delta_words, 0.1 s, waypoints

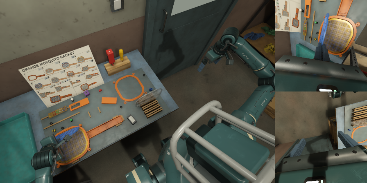R 418 664 511, 0 100 0, -87 0 -48, 110. L -376 799 118, -23 87 44, 41 50 -76, 2. Base. Camera 989, 3 89 46, 100 -3 0

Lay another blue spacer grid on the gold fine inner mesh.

R left 1 near 1 L left 1 down 9 away 5 tipaway 0 close 2 B500500500
